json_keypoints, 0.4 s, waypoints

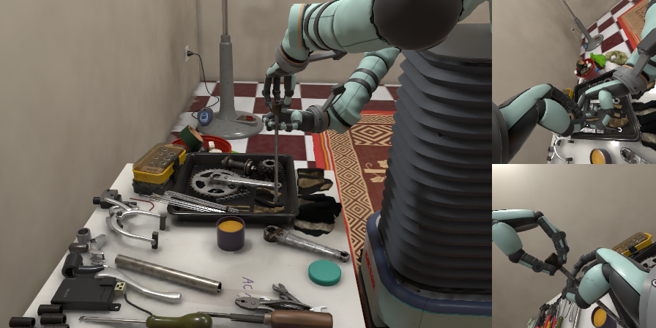R 492 81 604, 37 93 0, 93 -37 0, 0, tips 16 29 90, 17 44 91, 5 38 53. L 482 69 646, 0 2 -100, -58 81 2, 9, tips 14 -27 104, 17 -46 104, 4 -52 105. Camera 483 937 969, 7 -88 -46, -100 -8 0
{"right": {"points": [447.5, -30.8, 604.0, 483.1, 84.2, 603.9, 501.6, 76.8, 603.9], "thumb": [16.3, 29.4, 90.3], "index": [17.5, 44.0, 91.3], "middle": [5.4, 37.5, 52.5]}, "left": {"points": [482.5, 67.2, 766.4, 473.4, 81.2, 646.6, 490.5, 57.3, 646.2], "thumb": [13.9, -27.0, 103.8], "index": [17.5, -45.8, 104.3], "middle": [3.7, -52.2, 104.7]}}

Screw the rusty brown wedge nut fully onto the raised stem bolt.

{"right": {"points": [447.5, -31.4, 604.7, 482.9, 83.7, 604.6, 501.7, 76.1, 604.6], "thumb": [18.0, 38.7, 86.0], "index": [17.4, 35.0, 85.3], "middle": [5.4, 37.6, 52.5]}, "left": {"points": [483.4, 70.0, 767.5, 484.6, 81.0, 647.6, 481.0, 61.3, 647.5], "thumb": [14.3, -40.4, 99.3], "index": [17.4, -41.2, 102.1], "middle": [4.1, -45.8, 102.2]}}
